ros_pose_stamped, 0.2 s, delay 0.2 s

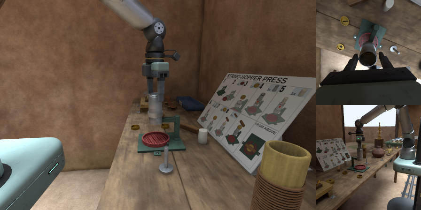R 420 296 949, 0 0 -100, 44 -90 0, 63. Base. Camera 382 -229 1052, 9 96 -25, 100 -9 -1
pose: {position: {x: 0.4197, y: 0.2956, z: 0.9492}, orientation: {x: -0.974, y: -0.225, z: 0.001, w: 0.001}}
gripper: {position: 0.0633}
base: {forward: 0.0000, left: 0.0000, turn_left: 0.000}

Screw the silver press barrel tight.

pose: {position: {x: 0.4196, y: 0.2956, z: 0.9492}, orientation: {x: -0.864, y: -0.504, z: 0.001, w: 0.000}}
